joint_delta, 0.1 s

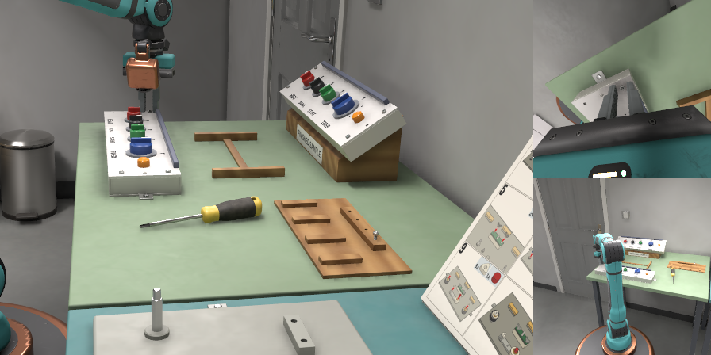R joints -57 -9 115 0 74 142, 329 413 52, 0 0 -100, 100 10 0, 18. Base. Camera 774 -1249 448, -10 95 -31, 99 11 4

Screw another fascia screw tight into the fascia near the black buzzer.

R499501500500500171500 B500500500
